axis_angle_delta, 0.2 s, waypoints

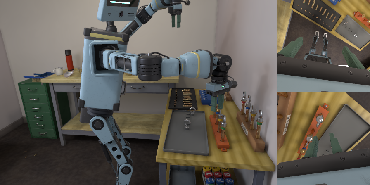R 495 -506 177, 0 0 -100, -90 -44 0, 32. L 453 26 536, 1 0 -100, 0 -100 0, 110. Base. Camera 72 -1334 558, 8 95 -31, 99 -10 -6

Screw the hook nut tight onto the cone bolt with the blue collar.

right position: -1.4 2.2 -1.2; rotation: 0.01 0.00 1.00 32.4
left position: 0.0 -0.1 0.1; rotation: -0.49 -0.87 -0.04 0.8
base: 0.0 0.0 0.0
